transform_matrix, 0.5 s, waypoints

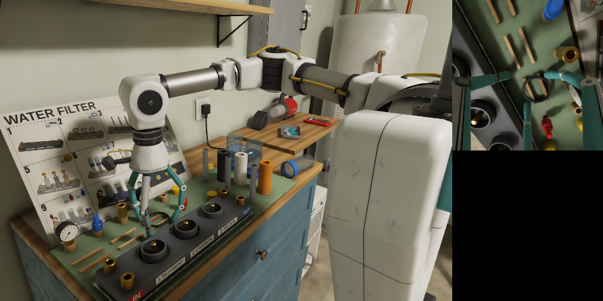R 467 85 21, 0 0 -100, 71 -71 0, 71, tips 0 -42 200, 37 21 200, -37 21 199. Base. Camera -37 363 433, 66 -65 -38, -70 -71 2
matrix: 0.707 0.707 -0.002 0.467 0.707 -0.707 -0.002 0.085 -0.003 0.000 -1.000 0.021; gripper: 0.071; thumb: 0.000 -0.042 0.200; index: 0.037 0.021 0.200; middle: -0.037 0.021 0.199
base: 0.000 0.000 0.000

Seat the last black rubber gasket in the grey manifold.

matrix: 0.707 0.707 -0.002 0.466 0.707 -0.707 -0.001 0.085 -0.003 0.000 -1.000 0.027; gripper: 0.065; thumb: 0.000 -0.039 0.200; index: 0.034 0.019 0.200; middle: -0.034 0.019 0.199
